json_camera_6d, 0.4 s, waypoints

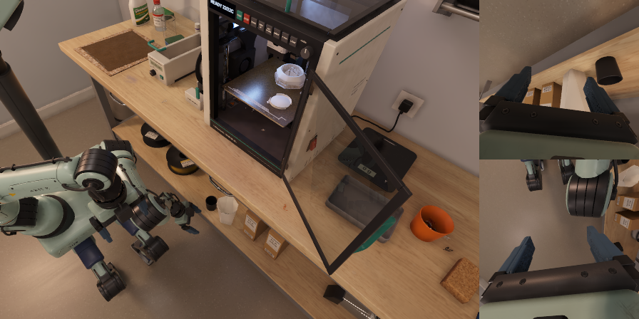R -289 160 716, -7 63 77, 68 -54 50, 94. L -200 288 1309, 48 51 71, 1 -81 58, 94. Camera 1558, 7 -63 -77
{"right": {"position": [-0.289, 0.160, 0.716], "rotation": [-0.730, -0.559, 0.393, 0.680, -0.537, 0.499], "gripper": 0.094}, "left": {"position": [-0.200, 0.288, 1.309], "rotation": [-0.876, 0.270, 0.400, 0.014, -0.814, 0.581], "gripper": 0.094}}

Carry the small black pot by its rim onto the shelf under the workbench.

{"done": true}
